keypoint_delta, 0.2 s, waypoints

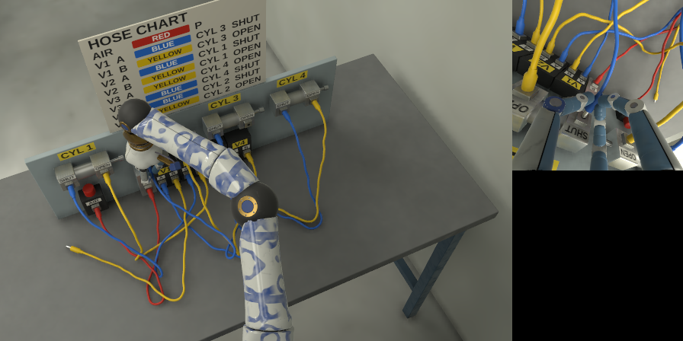R -282 1198 825, -5 99 10, -87 0 -49, 5, tips 0 -14 145, 6 6 144, -5 8 143. Base. Camera 1387, -1 82 57, 100 1 0

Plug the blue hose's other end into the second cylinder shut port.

R499500502494499499504499504t500517491i486489489m511489491
